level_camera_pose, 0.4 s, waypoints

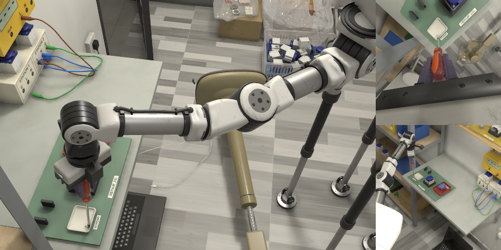R -225 853 485, -12 99 -4, 67 12 73, 22. Base. Camera 1066, 0 79 61, 100 0 0
R444713371488599496567512573022 B500500500

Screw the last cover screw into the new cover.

R443712372488599496567511573000
